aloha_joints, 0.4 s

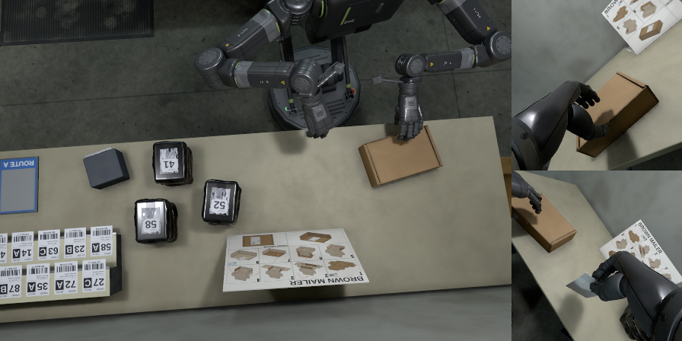R joints 88 68 -56 127 81 -88 41, 410 -247 230, 0 -1 -100, 97 26 0, 0, tips 16 41 124, 21 52 125, 4 52 125, -13 48 122, -27 50 109. L joints 79 31 -81 128 22 -93 77, 469 46 120, 37 1 -93, -91 19 -37, 50, tips 15 -14 125, 21 -79 126, 4 -79 125, -12 -79 122, -28 -81 110. Torso joints 268. Base. Camera 662 -516 1339, -15 4 -99, 26 97 0
[1.370, 0.547, -1.420, 2.235, 0.376, -1.615, 1.336, 0.52, 0.015, -0.014, 0.125, 0.021, -0.079, 0.126, 0.004, -0.079, 0.125, -0.012, -0.079, 0.122, -0.028, -0.081, 0.110, 1.540, 1.189, -0.971, 2.210, 1.413, -1.528, 0.718, 0.00, 0.016, 0.041, 0.124, 0.021, 0.052, 0.125, 0.004, 0.052, 0.125, -0.013, 0.048, 0.122, -0.027, 0.050, 0.109, 0.268, 0.000, 0.000, 0.000]

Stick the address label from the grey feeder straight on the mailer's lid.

[1.371, 0.541, -1.422, 2.232, 0.376, -1.619, 1.336, 0.52, 0.015, -0.015, 0.125, 0.021, -0.080, 0.125, 0.004, -0.080, 0.125, -0.012, -0.080, 0.122, -0.028, -0.082, 0.110, 1.537, 1.196, -0.970, 2.208, 1.416, -1.522, 0.712, 0.00, 0.018, 0.047, 0.122, 0.021, 0.045, 0.122, 0.004, 0.048, 0.123, -0.013, 0.047, 0.122, -0.027, 0.050, 0.109, 0.268, 0.000, 0.038, 0.049]
